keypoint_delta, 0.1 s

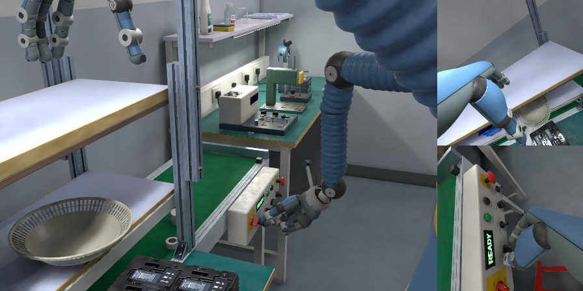R 164 859 1481, -91 41 3, 33 68 66, 19, tips 27 45 198, 28 110 200, 11 70 119, -18 65 106. L -229 113 807, 0 100 0, 92 0 -39, 154, tips 26 17 196, 37 -167 198, 7 -168 200, -22 -169 194. Camera 1509, -1 35 94, 100 2 0

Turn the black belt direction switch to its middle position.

R499500500501504504498498498t500503500i500495500m500500500r500500500 L500500500501500500501500500
